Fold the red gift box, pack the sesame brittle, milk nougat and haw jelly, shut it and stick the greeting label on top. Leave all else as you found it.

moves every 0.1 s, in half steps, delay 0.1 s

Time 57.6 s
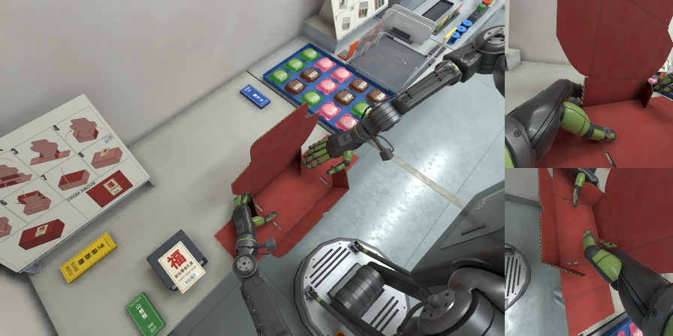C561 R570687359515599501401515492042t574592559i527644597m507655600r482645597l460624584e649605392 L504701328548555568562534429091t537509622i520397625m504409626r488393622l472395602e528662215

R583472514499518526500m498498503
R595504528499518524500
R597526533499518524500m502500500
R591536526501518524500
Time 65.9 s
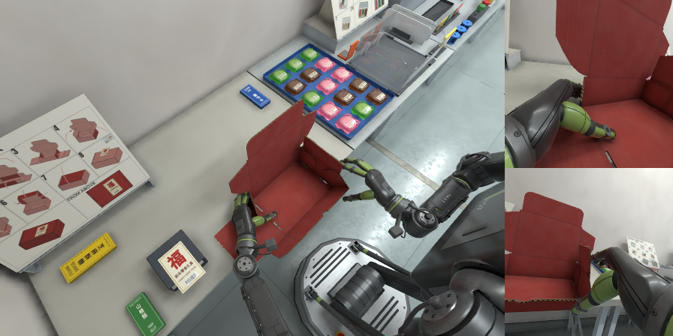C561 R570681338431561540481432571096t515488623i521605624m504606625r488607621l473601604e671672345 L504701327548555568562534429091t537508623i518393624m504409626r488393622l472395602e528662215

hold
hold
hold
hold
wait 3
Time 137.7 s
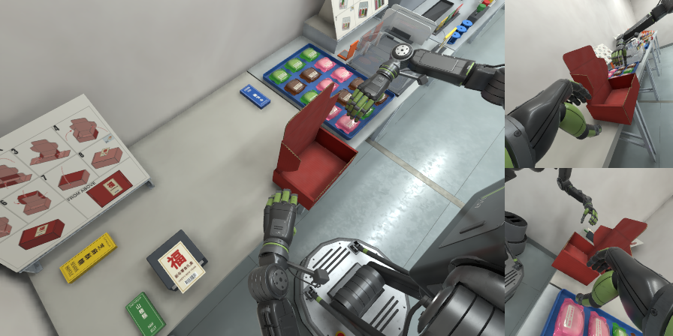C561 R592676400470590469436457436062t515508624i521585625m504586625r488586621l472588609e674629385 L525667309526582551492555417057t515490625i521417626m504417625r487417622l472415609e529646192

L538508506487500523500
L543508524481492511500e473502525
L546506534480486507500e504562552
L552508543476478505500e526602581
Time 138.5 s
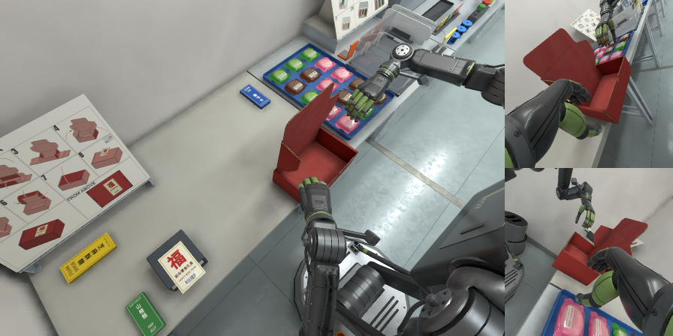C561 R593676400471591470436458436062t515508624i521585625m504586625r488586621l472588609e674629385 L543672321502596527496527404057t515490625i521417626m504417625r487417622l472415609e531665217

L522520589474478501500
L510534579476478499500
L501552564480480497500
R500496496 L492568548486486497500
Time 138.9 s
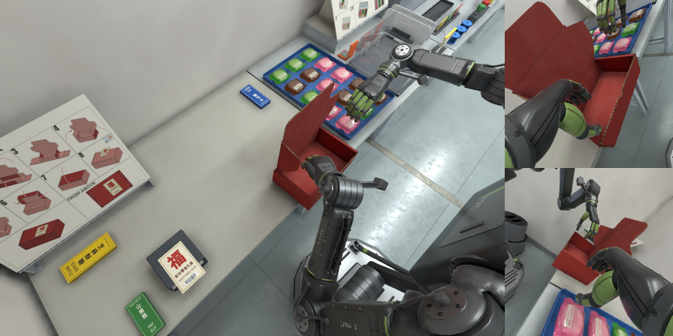C561 R593676400471591469436458436062t515508624i521585625m504586625r488586621l472588609e674629385 L548678340499600508513508401057t515490625i521417626m504417625r487417622l473415609e537673251

L487574531490492498500
L487566519494496500500
L492554510498498500500
L496538502
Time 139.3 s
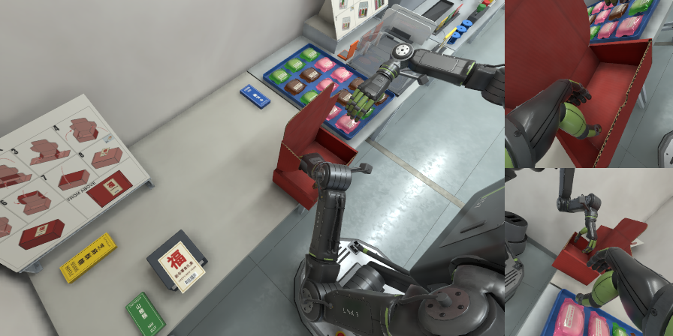C561 R593676400471591470436458436062t515508624i521585625m504586625r488586621l472588609e674629385 L547692348500600498521498402057t515490625i521417626m504417625r487417622l473415609e540674256

L498528498
L498526498
L498520498
L498510498
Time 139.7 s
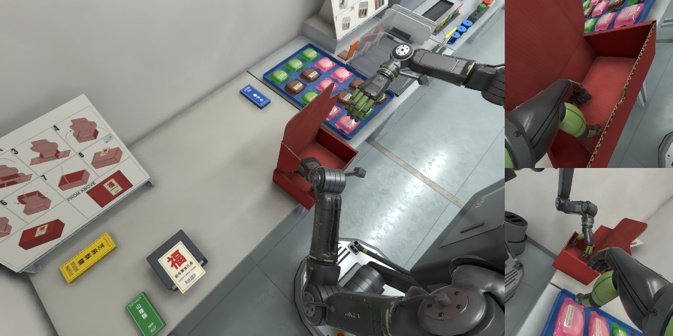C561 R593676400470591469436458436062t515508624i521585625m504586625r488586621l472588609e674629385 L546700349501600498521498402057t515490625i521417626m504417625r487417622l473415609e542675254

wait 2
Li500499500m500498501
hold
Li501498500
R498496498
Lm500497501
Li500499500
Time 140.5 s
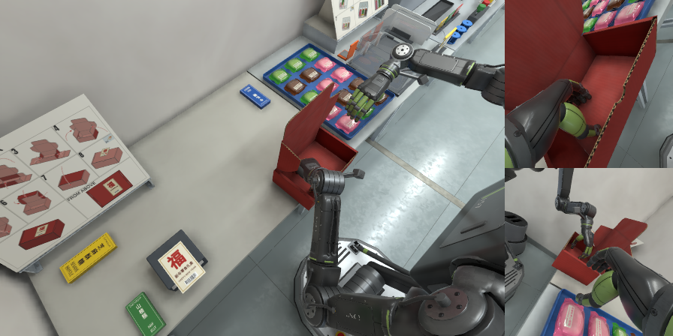C561 R593676400470591469436458436062t515508624i521585625m504586625r488586621l472588609e674629385 L546701349500600499521499402057t515490625i521417625m504418625r487417622l473415609e542675254

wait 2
L500506496m500496501
L500510496i500501500
L500514496
L500518496t500499500i499501500m500495501
hold
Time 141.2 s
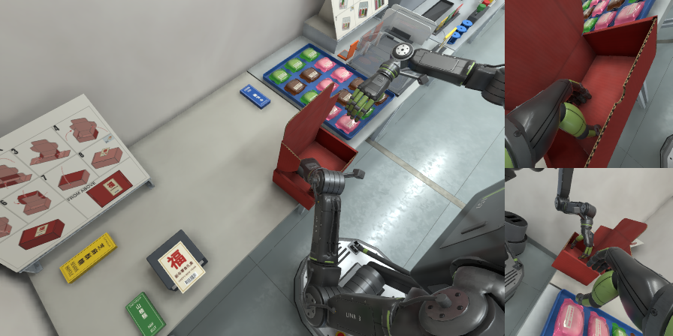C561 R593675400470591470436458436062t515508624i521585625m504586625r488586621l472588609e674629385 L546701349500600500521499402057t515490625i521417625m504419625r487417622l473415609e542675254

Lt500498500
Lm501494501
R498498498 L498518494
Rt500499500i500502500m500501500r500501500l500501500 Lt500497500
R494498504488508497500 L498520494m500494501
R490498510476516495500 L498522494
R487500513470520495500 Lt500496500
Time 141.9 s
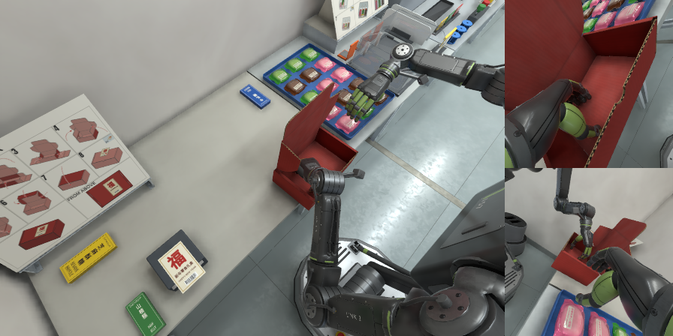C561 R592675400470590467435456439064t515507624i521586625m504586625r488587621l472589609e673629385 L546701349500600500521500402058t515491624i521417625m504417625r487417622l473415609e542675254

R487500513470522495500 Lm500494502
R487500513470522495500
R487500513470520495500
R487500511470520495500e486522493 Lt501495500
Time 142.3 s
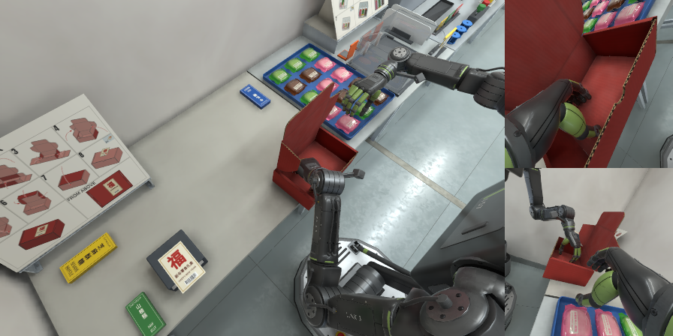C561 R590675402467582453425447461064t515507624i521587625m504586625r488587621l472589609e670632385 L546701349500600500521500402058t515491624i521417625m504417625r487417622l473415609e542675254

R487500511470520495500e489530487
R487500511468522494500e489534485
R487500513470522495500e493528486 Lt501494500
R487500511470520493500e493526488 Li501500500
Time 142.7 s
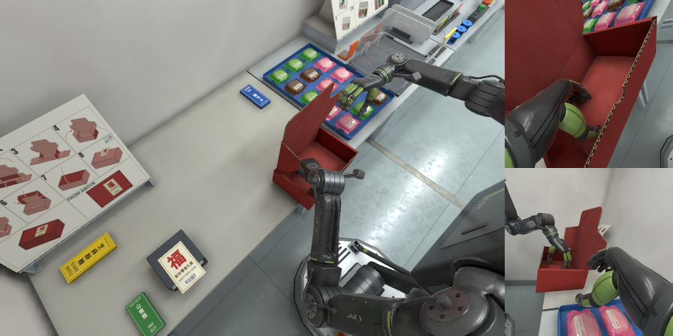C561 R587675405461570440419443487064t515507624i521587625m504586625r488587621l472589609e667638383 L546701349500600500521500402058t515491624i521417625m504417625r487417622l473415609e542675254

R487500511470520495500e495524488
R487500511470520495500e495526486
R489500512470522495500e503524484 Lt501494500
R488502509470522495500e505520486 Lt501493500
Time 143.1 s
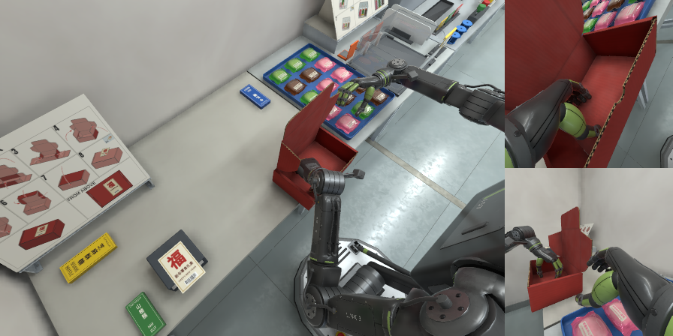C561 R585674407454557432416447512064t515507624i521587625m504586625r488587621l472589609e665644380 L546701349500600500521500402058t515491624i521417625m504417625r487417622l473415609e542675254

R490500510470520495500e505520484
R488502509470520495500e507522484 Lm499494502
R488502509470520495500e509522484
R488500509470520495500e511522480 Lt501492501i500500501
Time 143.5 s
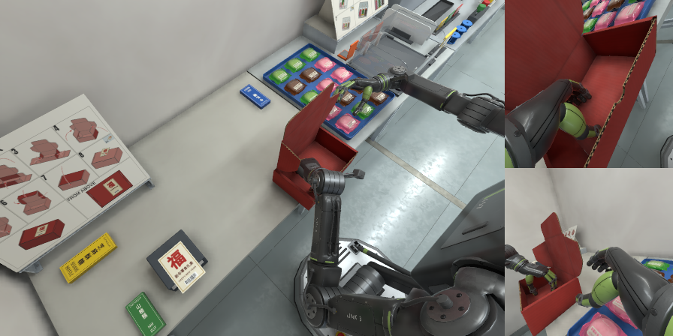C561 R582674409445543429418456537064t515507624i521587625m504586625r488587621l472589609e666648376 L546701349500600500521500402058t515490624i521417625m504417625r487417622l473415609e542675254

R487500511470522495500
R488500509470522495500
R490500510468520494500 Lt501492500i499500500m499494502
R490500510470520495500e513518479 L498524496
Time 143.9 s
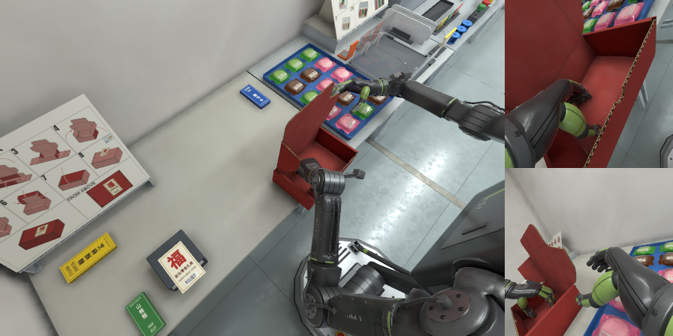C561 R579674412434529430425470558064t515507624i521587625m504586625r488587621l472589609e669652373 L546701349500600500521500402058t515490625i521417626m504417625r487417622l473415609e542675254

R488500509470522495500
R481502511470522493500 Lt502492499
R475500513472520491500 Lm500494502
R455498520485512485500 Li500500499
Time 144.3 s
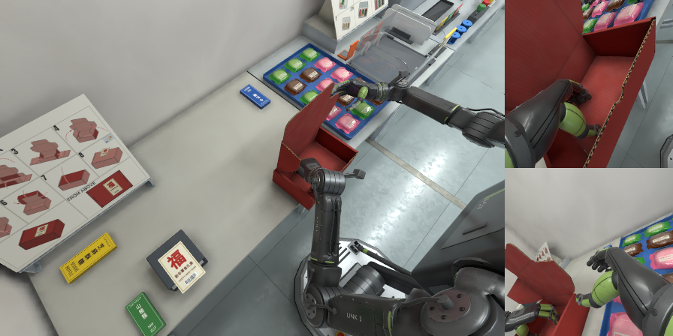C561 R577673414425516436435489575064t515507624i521587625m504586625r488587621l472589609e672655369 L546701349500600500521500402058t514490625i521417626m503417625r487417622l473415609e542675254

R435498527499504478500
R421498516507498478500 L496524496496498498500t502494500
R422500494511492484500
R441502471506492492500 Lt502495500m500494502
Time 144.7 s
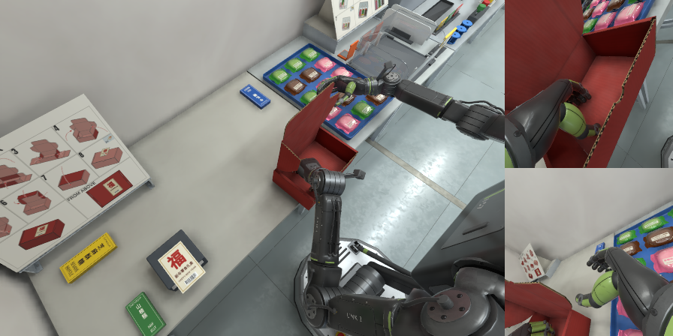C561 R564673418424523439437500578065t515507624i521587625m504586625r488587621l472589609e665651374 L546701349500600500521500402056t515488624i521417625m504417625r487417622l473415609e542675254

R466502452500492500500
R496504448498488502500 Lt501495500
R520500453498482502500e524502497
R528498453498476502500e522498501 Lt501496500m499493502
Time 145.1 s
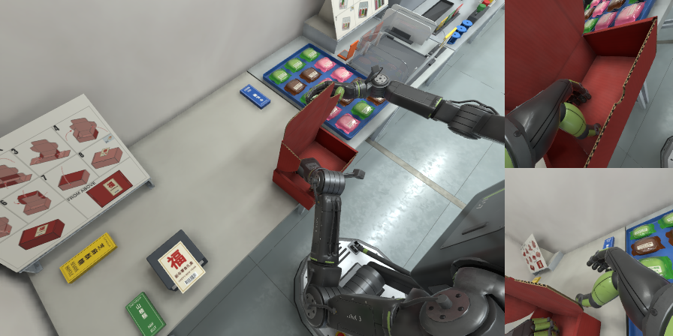C561 R557674410430526434432500573064t515507624i521587625m504586625r488587621l472589609e661652374 L546701349500600500521500402056t515488624i521417625m504417625r487417622l473415609e542675254

R520494451496474504500e510498500
R508486448494472504500t501495500
R501478446494472504500t502492500
R494468448494476504500t502490500
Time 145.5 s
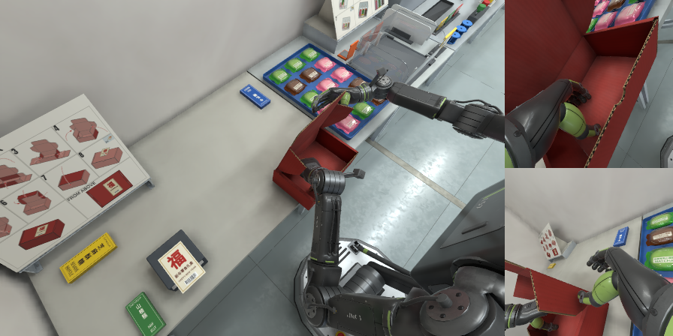C561 R562673400442522421419501559058t514514624i521587625m504586625r488587621l472589609e664652374 L546701350500600500521500402056t515489624i521417625m504418625r487417622l473415609e542675254

R492464454494482504500t502491500 Lt501496500
R493474472496490502500t502494500 Lm499491501
hold
Lm499492502
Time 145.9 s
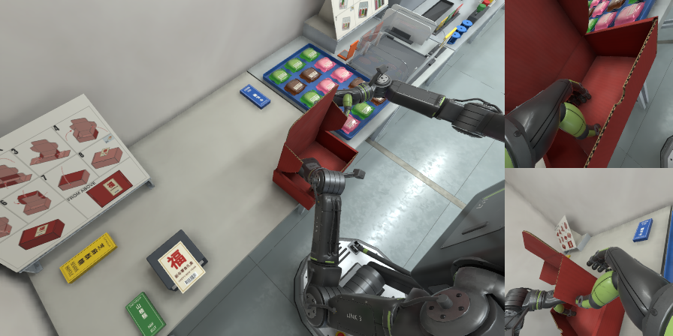C561 R561666390453518413412501548068t514504624i521587625m504586625r488587621l472589609e663651375 L546701350500600500521500402056t515488624i521417625m504418625r487417622l473415609e542675254

Rt502500500 Lm499492502
R496498498t501505500i500495500m500495500r500495500l501496500
R494496496t500506500 Lt501498501
R490496492500502500500t500507500i500495500m500495500r500495500l500496500
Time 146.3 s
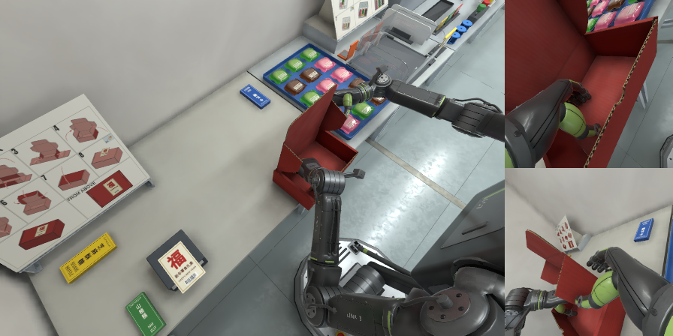C561 R561666390453517413412501547065t515505624i521584625m504584625r488584621l473586610e663651375 L546701349500600500521500402056t515488624i521417625m504417625r487417622l473415609e542675254

R490496490500504500500t500507500i500495500m500495500r500495500l500496500 Lt502498501
R490496490500504500500t500506500i500495500m500495500r500495500l500496500
R488494491500504500500t500506500i500495500m500495500r500495500l500496500 Lt502499500
R488494491500504500500t500506500i500495500m500495500r500495500l500497500 Lm499492502
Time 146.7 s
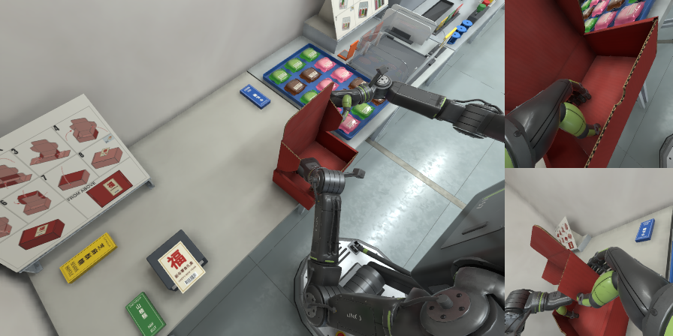C561 R560665388452517414413500549053t514510624i521578625m504578625r488578622l473581609e664651374 L546701350501600499521499402056t515488625i521417625m504417625r487417622l473415609e542675254

R488494489500504500500i501500500m500495500r500495500l500496500
R488494489500504500500t501506500i500501500m500501500r500495500
R488496489500506500500t502506500i500497500m500499500r500496500l500494500 Lt502499500
R488496491t503507500i500495499m501498499r500499500
